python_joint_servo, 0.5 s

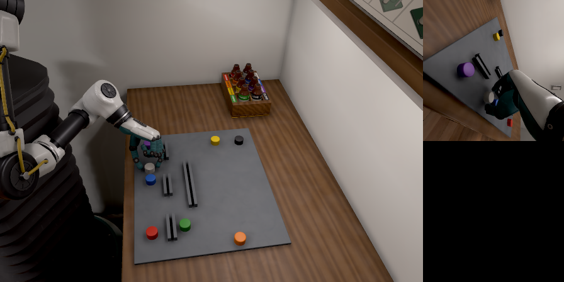R joints -38 18 125 -32 -95 56, 134 -415 30, -42 -28 -87, 55 -83 0, 21, tips 15 22 124, 15 72 125, 6 43 74, -10 40 66, -21 39 60. Torso joints 447. Base. Camera -417 -841 735, 68 29 -67, 42 -91 3
arm.servo_j([-0.662, 0.313, 2.187, -0.552, -1.653, 0.978])
arm.gripper.move(0.021)
arm.move_thumb(0.015, 0.022, 0.124)
arm.move_index(0.015, 0.072, 0.125)
arm.move_middle(0.006, 0.043, 0.074)
arm.move_ring(-0.010, 0.040, 0.066)
arm.move_little(-0.021, 0.039, 0.060)
torso.move(0.447)
base.move(0.000, 0.000, 0.000)

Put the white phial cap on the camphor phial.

arm.servo_j([-0.662, 0.305, 2.173, -0.558, -1.638, 0.982])
arm.gripper.move(0.010)
arm.move_thumb(0.015, 0.028, 0.124)
arm.move_index(0.015, 0.066, 0.125)
arm.move_middle(0.007, 0.043, 0.073)
arm.move_ring(-0.010, 0.041, 0.066)
